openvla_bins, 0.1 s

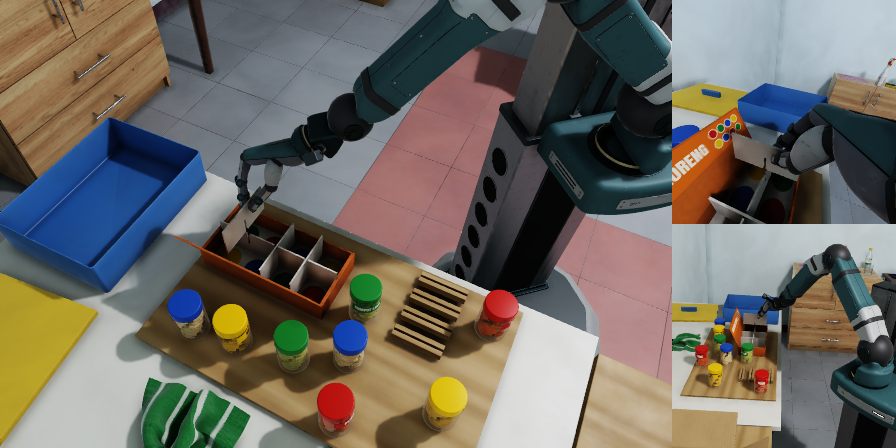R -152 -37 936, -35 86 37, -87 -44 22, 0, tips 15 39 124, 22 52 125, 4 52 125. Base. Camera 1632, 0 -61 -79

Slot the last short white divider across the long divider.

128 129 129 128 128 128 0 128 128 128 128 128 128 128 128 128 128 128 128
